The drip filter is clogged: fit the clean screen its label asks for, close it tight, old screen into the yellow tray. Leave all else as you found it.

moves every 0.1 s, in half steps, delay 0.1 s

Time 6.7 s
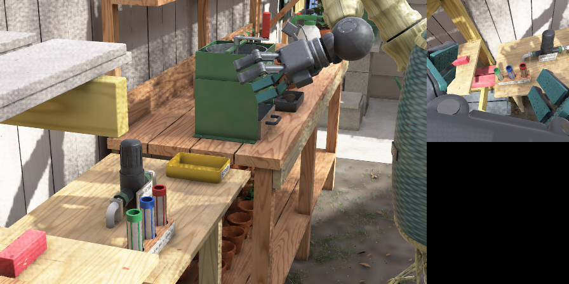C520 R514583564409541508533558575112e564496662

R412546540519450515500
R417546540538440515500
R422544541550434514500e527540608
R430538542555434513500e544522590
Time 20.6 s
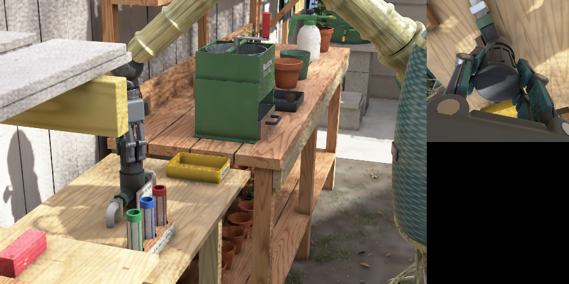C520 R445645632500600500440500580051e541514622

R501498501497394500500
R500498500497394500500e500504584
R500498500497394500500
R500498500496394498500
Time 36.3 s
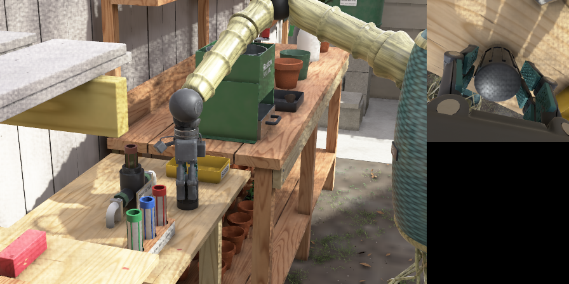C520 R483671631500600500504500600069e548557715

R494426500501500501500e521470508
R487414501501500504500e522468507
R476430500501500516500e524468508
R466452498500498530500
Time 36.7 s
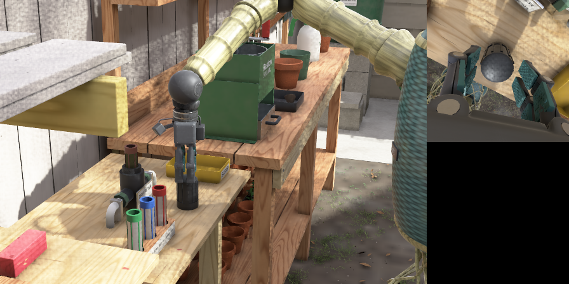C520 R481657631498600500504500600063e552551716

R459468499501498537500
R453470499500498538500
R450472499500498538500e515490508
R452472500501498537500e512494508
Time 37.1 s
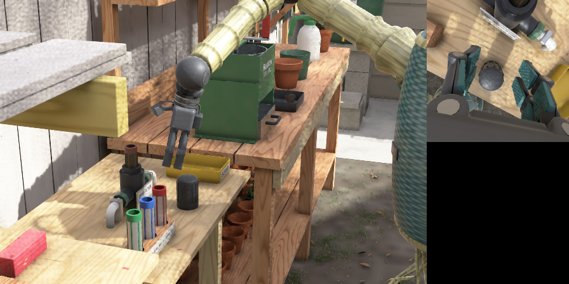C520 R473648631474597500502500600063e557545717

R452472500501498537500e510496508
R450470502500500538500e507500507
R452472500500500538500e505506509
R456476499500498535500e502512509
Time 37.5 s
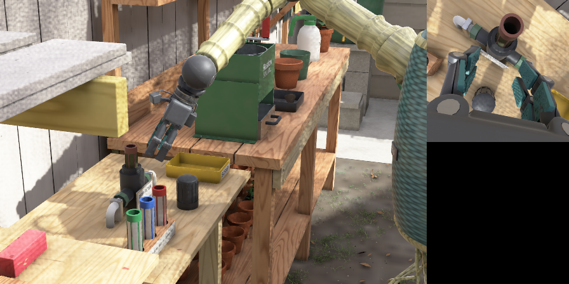C520 R462642631449586500501500600063e559544719

R466482498500498527500e500512506
R476486500501500518500e500510506
R489492499501500510500
hold
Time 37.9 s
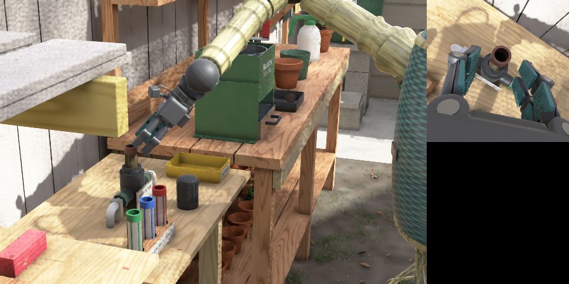C520 R454637632433574500500500600063e559546720

hold
hold
hold
R493512501500500500490
R483524502
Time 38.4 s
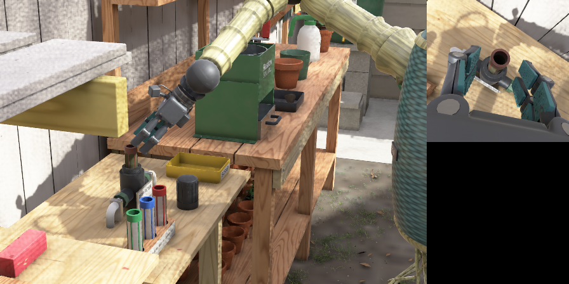C520 R454637632432573500500500600063e559547720

R474532502
R472532499
R477526499
R483518499
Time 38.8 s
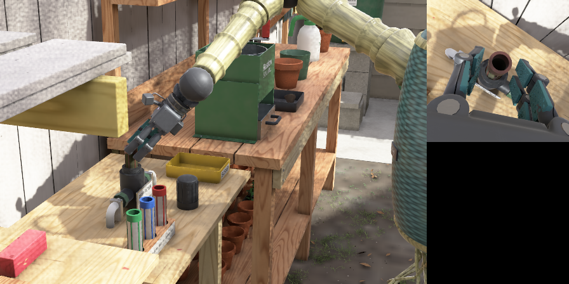C520 R449643632432574500500500600053e555549718

R492508500e493514501
Re498510504
hold
R501500499501500501476
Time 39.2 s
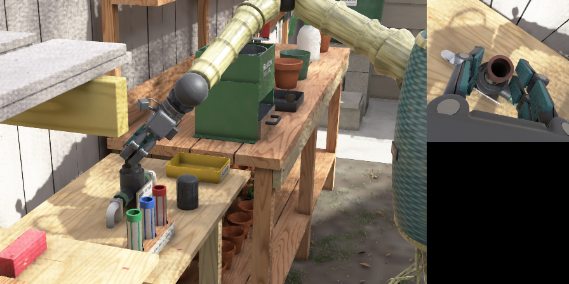C520 R447646632432573500500500600053e553552717

hold
R499500499500500500500
hold
hold
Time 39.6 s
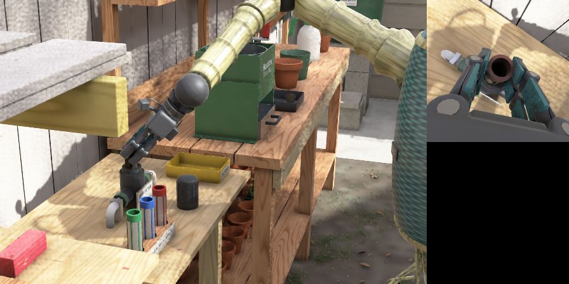C520 R447646632432573501500499600033e553552717

R501498499500500500495
hold
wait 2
R500476500
R501452499
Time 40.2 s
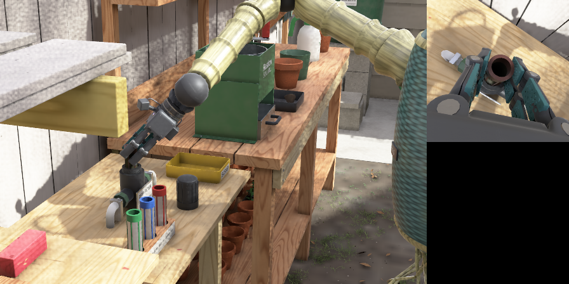C520 R447646632432573500500500600033e553552717

R501430499e523462501
R504420502e527464506
R515430519500504500500e537470517
R529450541500508500500e547480531
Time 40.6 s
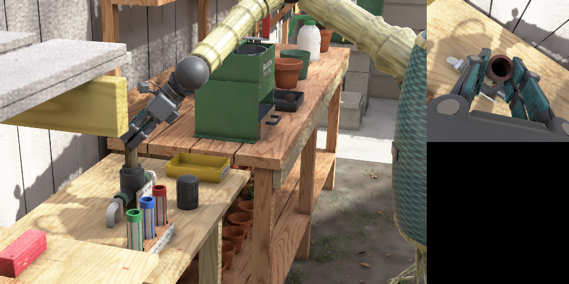C520 R447632632432573500500500600033e558544718

R548476565500512500500e559496547
R560496578500514500500e565508557
R564508585500516500500e569518561
R564508585500516500500e572520559
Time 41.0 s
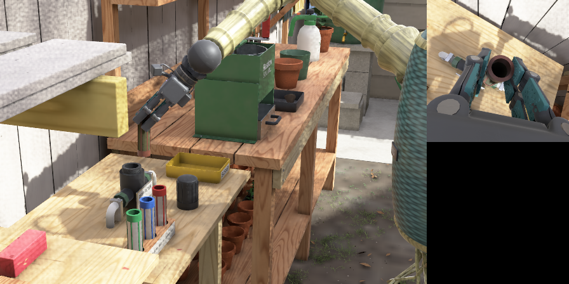C520 R457626645432573505508500600034e570543727

R565510584501516499500e574526557
R565508584501516499500e575532556
R564508585501516499500e578534553
R564508585500518500500e581538551
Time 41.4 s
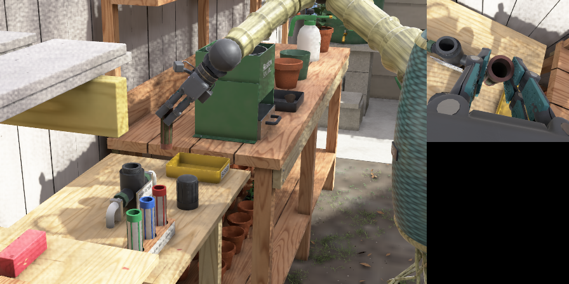C520 R471628663433573513519500598033e587549740

R562514584500518500500e581546548
R560522581501516499500e579552545
R548548565501512499500e555556534
R535576544500510500500
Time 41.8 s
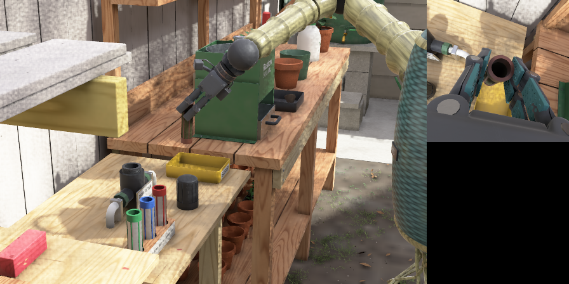C520 R484631682435573521531500595033e605559751

R517590522
R505586506
R501566499
R500548497e482516498
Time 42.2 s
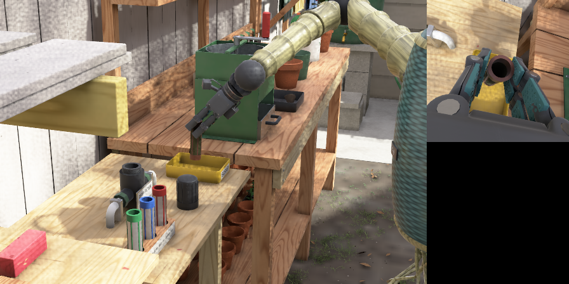C520 R489648688436573524535500594033e607567754

R501534499
R501526499
R501514499
hold
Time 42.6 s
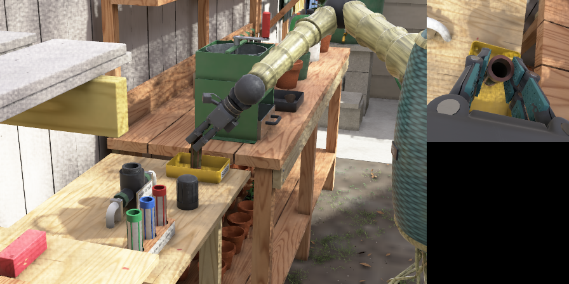C520 R489657688436573524535500594033e604569754

hold
R499500499500500500521
hold
hold
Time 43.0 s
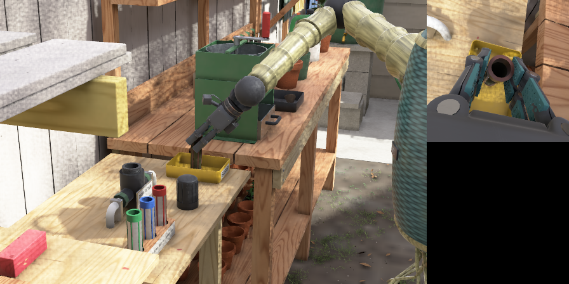C520 R489658688436573524535500594034e604570754

hold
hold
hold
R510490496
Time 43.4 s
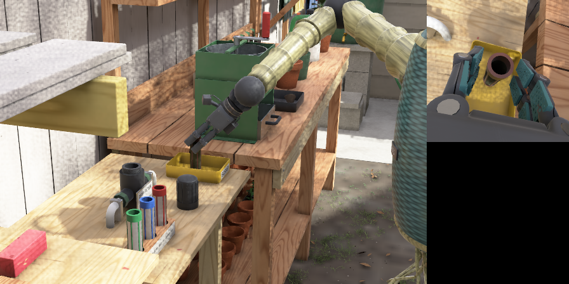C520 R489658688436573524535500594055e603570754

R524474491
R538454479
R546440461
R534448437501496499500e492472491
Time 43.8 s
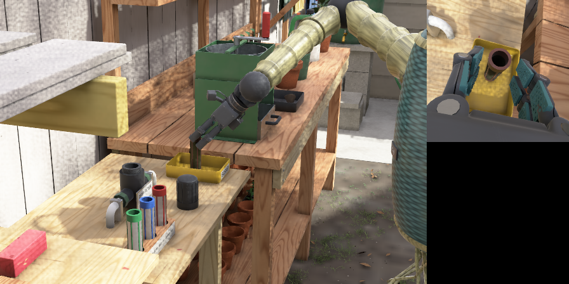C520 R493653686436573524535500594055e608569755

R507470413501494499500e438456470
R485492397501494499500e399446451
R474500391500492500500e388444439
R474500391500492500500e390454435
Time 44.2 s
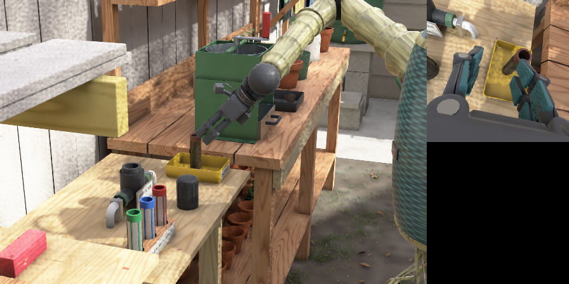C520 R496645669435573522532500595055e597561749

R477496394500492500500e394458428
R477500394499492499500e402466427
R476500393499492499500e406472423
R476498393500492500500e410476422
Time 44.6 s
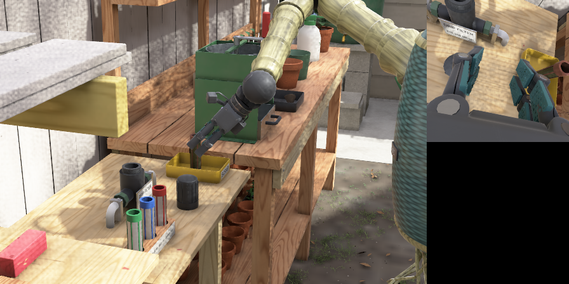C520 R491645646434573518527499596055e574551734

R477500394499492501500e416480419
R476500393499492501500e420484418
R476500393500490500500e426488416
R476498393500490500500e432490413
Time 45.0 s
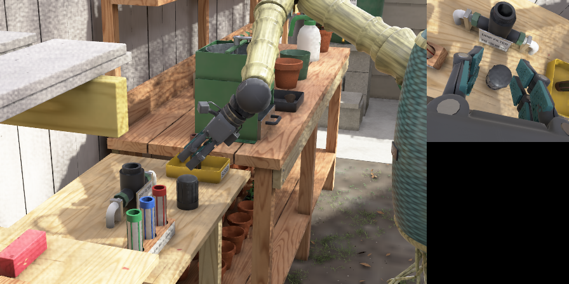C520 R485645622433573515521500598055e554547716

R477500394500492500500e436494415
R477500397499492501500e442496415
R477500400499492501500e449500420
R481498417500494500500e459500431
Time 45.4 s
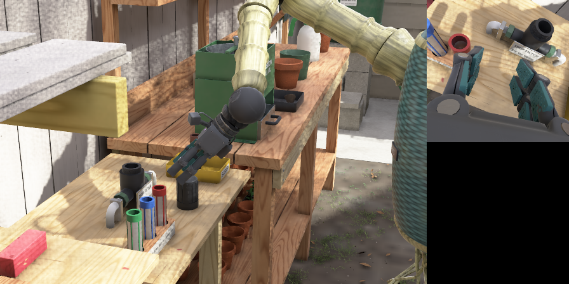C520 R479645597433573510514500599055e537545692

R487498438500496500500e473502449
R493498463499496501500
R498500486
hold
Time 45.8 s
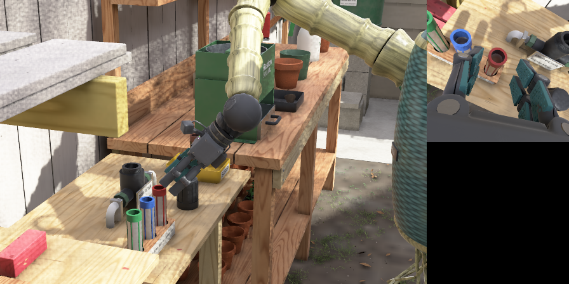C520 R477645585432573508512500599055e533545684

R500500500
hold
R496506501
R487520504
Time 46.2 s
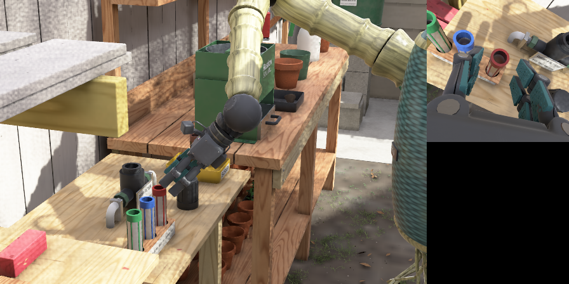C520 R477645585432573508511500599055e533545684

R478532506
R470538506e486528496
R471534504e486530499
R476528503e489524497
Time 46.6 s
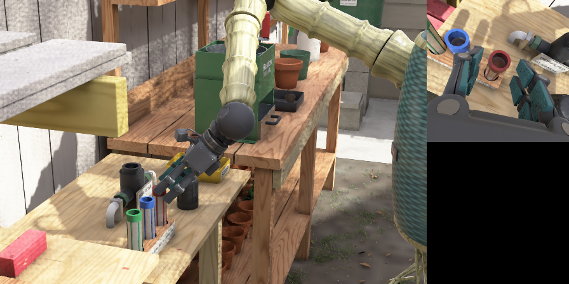C520 R472651586432573508511500599055e531549684

R484518501e493512495
Re497506500
hold
hold
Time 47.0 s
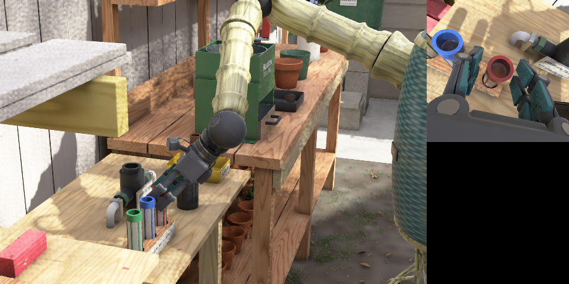C520 R468656586432573508511500599055e530552683

R500498500500500500475
hold
hold
hold
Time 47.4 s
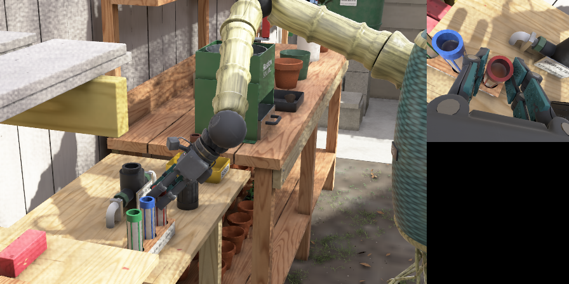C520 R468655586432573508511500599033e530552683

hold
R501500499500500500496
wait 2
R500500500
R500488500
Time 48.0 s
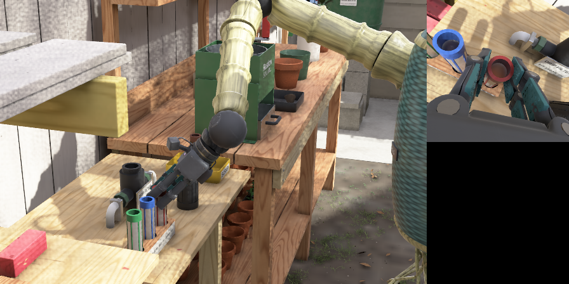C520 R469655586432573508511500599033e530552683

R500466500
R499440501e521466511
R498422504e528458516
R492416518e535454527
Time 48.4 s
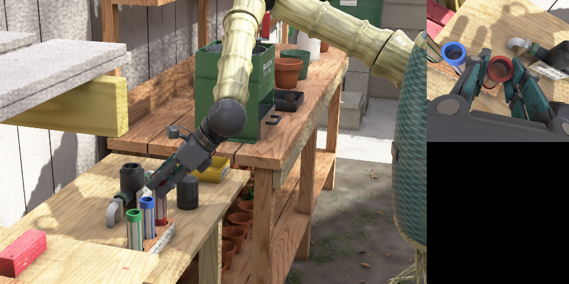C520 R468646586432573508511500599033e532548684

R481416536500496500500e545458543
R472424555500494500500e552470561
R464438573500494500500e555482569
R459458583500494500500e552496572
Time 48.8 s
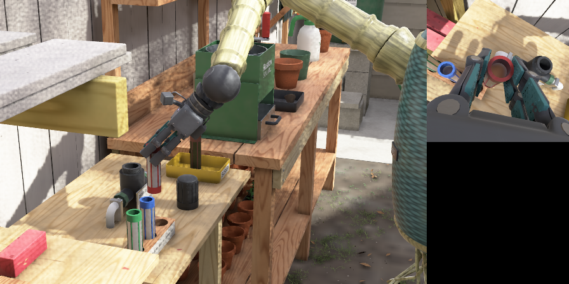C520 R464629596432573506509500600033e541539693

R457478590500494500500e546510572
R456492594500494500500e543518569
R454500595500494500500e542522564
R457502590500494500500e537522556
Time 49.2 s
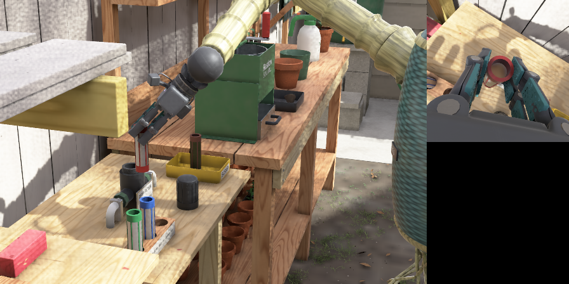C520 R453625618432573502503500600033e554542712

R462502580501496501500e533520548
R473508560501496501500
R486518532
R494518511500500500500
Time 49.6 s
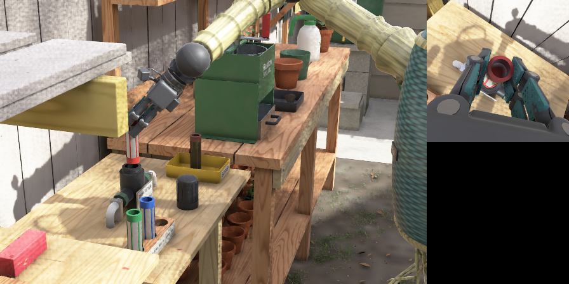C520 R447627631432573500500500600033e559545719

R499510501
hold
hold
hold
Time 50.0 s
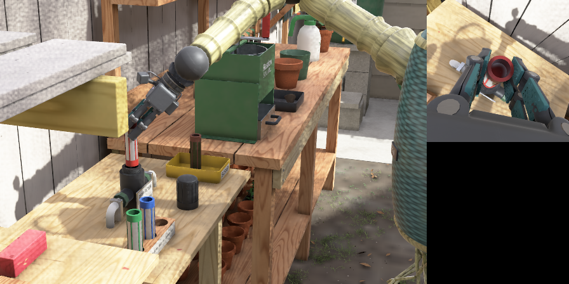C520 R447629632432573500500500600033e559546719

R499500499
R499502499
R497504500
R497506500
R500506500
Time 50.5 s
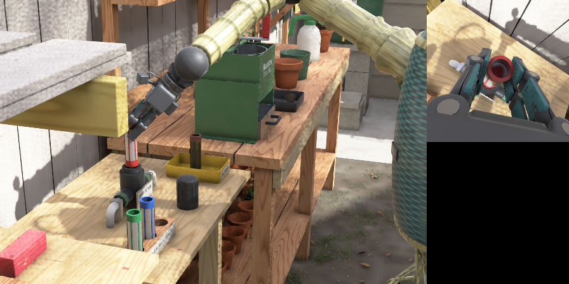C520 R447629632432573500500500600033e558546719

R501508499
R501508499
hold
hold
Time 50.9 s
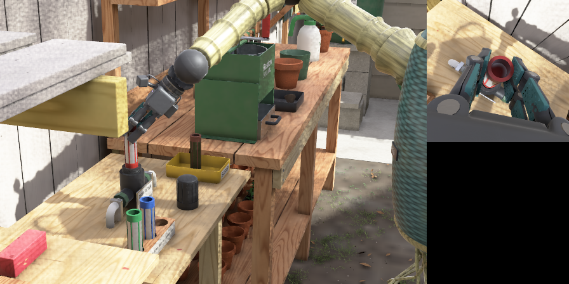C520 R447631632432573500500500600033e558547719

hold
hold
R500522497e493516501
R500546497e486528502
R500558500e483530499
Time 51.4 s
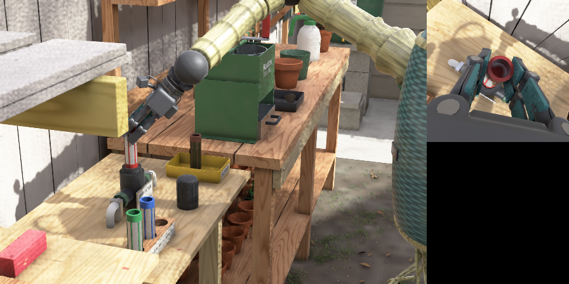C520 R447633632432573500500500600033e557548719

R500556500e484530501
R501544499
R501528499
R501514499
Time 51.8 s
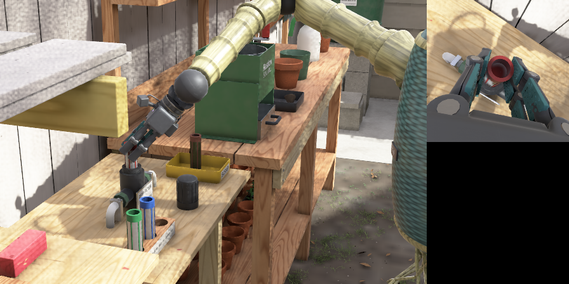C520 R446644632432573500500500600033e554554719

hold
hold
hold
R500502500500500500521
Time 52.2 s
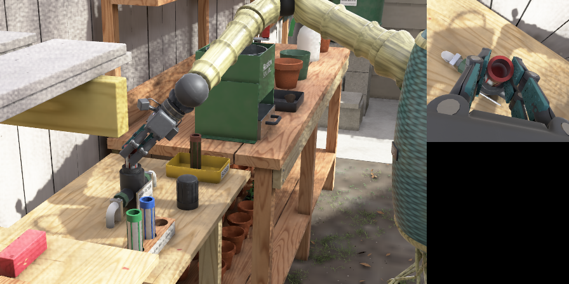C520 R447646632431573500500500600033e553555719

hold
hold
hold
R509488498501500499506
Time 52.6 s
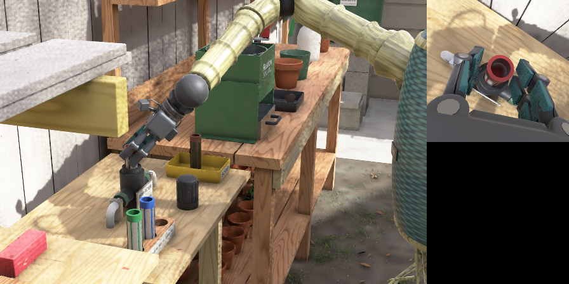C520 R447646632431573500500500600054e553555719

R523474498
R541462498500498497520
R558460499500496494500e538478525
R559470500503494489500e534476520
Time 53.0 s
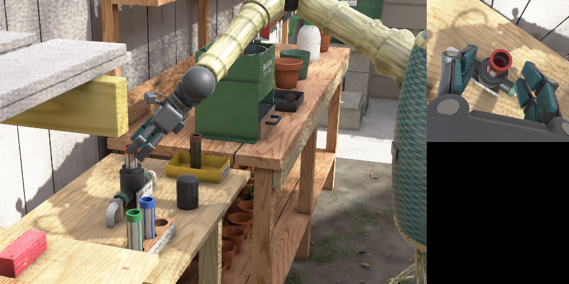C520 R453640632432574500499500600080e557552721

R547494501505488479500e521474505
R537512496509482471500e509474495
R534522496509480468500
R537524496509480468500
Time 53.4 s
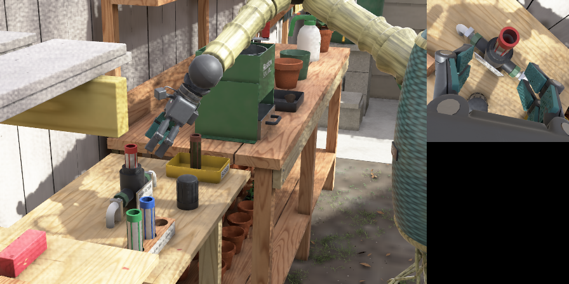C520 R463640632445584497489496599080e562547723

R538526498507482469500
R537526499507482469500
R537526499507480469500
R537526499509480468500e482510489
